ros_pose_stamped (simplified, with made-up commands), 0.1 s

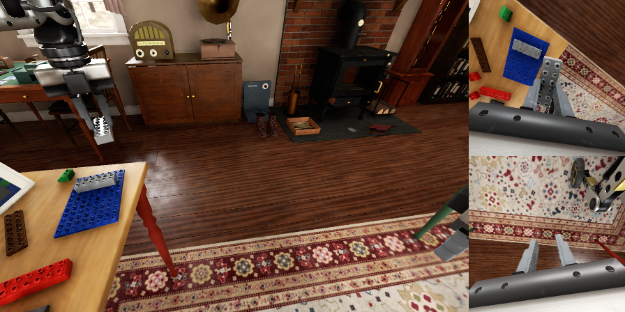R 181 -447 64, 0 0 -100, -19 98 0, 33. L 585 160 200, 0 0 -100, 24 -97 0, 25. Base. Camera 123 -24 408, 76 -22 -62, -28 -96 0
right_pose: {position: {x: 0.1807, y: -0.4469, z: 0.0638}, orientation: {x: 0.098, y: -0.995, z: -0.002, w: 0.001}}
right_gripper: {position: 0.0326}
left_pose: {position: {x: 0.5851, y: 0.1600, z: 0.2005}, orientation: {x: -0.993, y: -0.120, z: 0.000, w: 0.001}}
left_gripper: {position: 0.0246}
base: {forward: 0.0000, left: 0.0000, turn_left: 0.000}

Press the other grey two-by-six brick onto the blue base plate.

right_pose: {position: {x: 0.1807, y: -0.4463, z: 0.0637}, orientation: {x: 0.098, y: -0.995, z: -0.001, w: 0.001}}
left_pose: {position: {x: 0.5847, y: 0.1612, z: 0.2011}, orientation: {x: -0.993, y: -0.120, z: -0.001, w: 0.000}}
left_gripper: {position: 0.0153}
base: {forward: -0.0080, left: 0.0000, turn_left: 0.016}
